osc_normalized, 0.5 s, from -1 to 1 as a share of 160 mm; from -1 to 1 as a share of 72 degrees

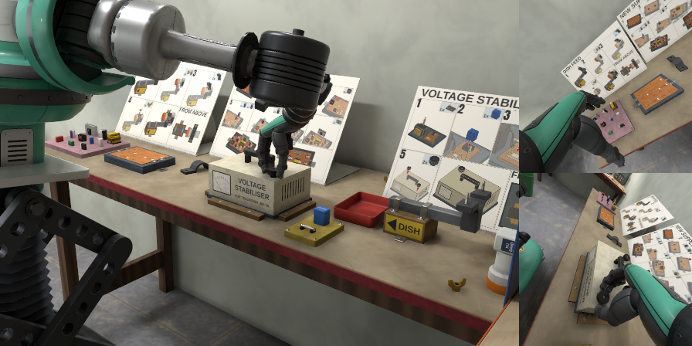R 462 -236 829, -1 -1 -100, 32 95 -1, 32, tips 15 24 124, 24 70 125, 6 71 125, -10 41 64, -22 40 56. L 389 452 982, 0 0 -100, -100 0 0, 96, tips 15 12 123, 21 -106 124, 4 -106 125, -13 -107 122, -28 -104 102. Base. Camera -419 -915 1192, 73 60 -32, 64 -77 1

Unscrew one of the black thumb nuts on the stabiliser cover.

[-0.003, -0.001, 0.000, -0.004, -0.002, -0.580, 0.35, 0.000, 0.000, 0.000, 0.000, 0.000, 0.000, 0.000, 0.000, 0.000, 0.000, -0.003, 0.007, -0.002, 0.000, 0.009, 0.000, 0.000, 0.000, 0.000, 0.000, 0.000, -1.00, 0.000, 0.000, 0.000, 0.000, 0.000, 0.000, 0.000, 0.000, 0.000, 0.000, 0.000, 0.000, 0.000, 0.000, 0.000, 0.000, 0.000, 0.000]
